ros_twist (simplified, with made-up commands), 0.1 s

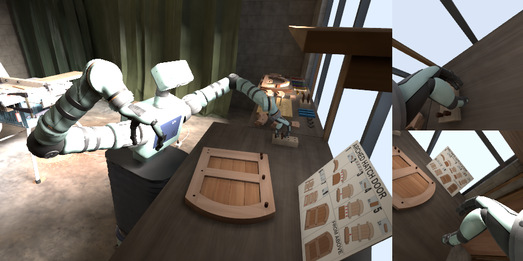R 401 -385 347, 0 0 -100, 96 29 0, 59, tips 12 3 104, 18 75 105, 3 75 105. L 597 414 99, 1 -1 -100, -80 -60 0, 26, tips 12 -20 104, 20 -58 105, 5 -58 105. Base. Camera 805 -761 641, -49 76 -43, 83 55 1

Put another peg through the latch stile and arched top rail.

right_twist: {linear: {x: 0.000, y: 0.000, z: 0.000}, angular: {x: 0.00, y: 0.00, z: 0.00}}
right_gripper: {position: 0.058}
right_thumb: {thumb_x: 0.000, thumb_y: 0.000, thumb_z: 0.000}
right_index: {index_x: 0.000, index_y: 0.000, index_z: 0.000}
right_middle: {middle_x: 0.000, middle_y: 0.000, middle_z: 0.000}
left_twist: {linear: {x: -0.045, y: 0.283, z: -0.011}, angular: {x: 0.05, y: -0.02, z: 0.83}}
left_gripper: {position: 0.026}
left_thumb: {thumb_x: 0.000, thumb_y: 0.000, thumb_z: 0.000}
left_index: {index_x: 0.000, index_y: 0.000, index_z: 0.000}
left_middle: {middle_x: 0.000, middle_y: 0.000, middle_z: 0.000}
cmd_vel: {linear: {x: 0.000, y: 0.000}, angular: {z: 0.00}}
